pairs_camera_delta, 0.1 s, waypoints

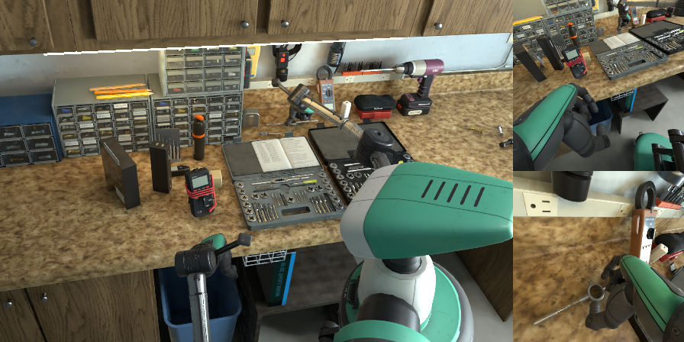R 135 -188 1828, -27 63 73, 57 -50 65, 28, tips 16 17 107, 16 76 108, 6 44 74, -10 40 66, -21 39 59. L -57 221 1150, 37 62 69, 24 65 -72, 12, tips 18 -28 106, 17 -66 108, 6 -44 74, -10 -40 66, -21 -39 59. Base. Camera 1070, 8 -75 -66

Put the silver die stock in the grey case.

R: position x=+1 y=+6 z=+8 grip=-1 thumb thumb_x=+0 thumb_y=+0 thumb_z=+0 index index_x=+0 index_y=+0 index_z=+0 middle middle_x=+0 middle_y=+0 middle_z=+0 ring ring_x=+0 ring_y=+0 ring_z=+0 little little_x=+0 little_y=+1 little_z=-1 | L: position x=-1 y=+0 z=+1 rotation rx=+0.1 ry=-0.2 rz=-0.2 grip=+1 index index_x=+0 index_y=+0 index_z=+0 middle middle_x=+0 middle_y=+0 middle_z=-1 ring ring_x=+0 ring_y=+0 ring_z=-1 little little_x=+0 little_y=+0 little_z=+0 | base forward=+0 left=+0 turn_left=+0.0
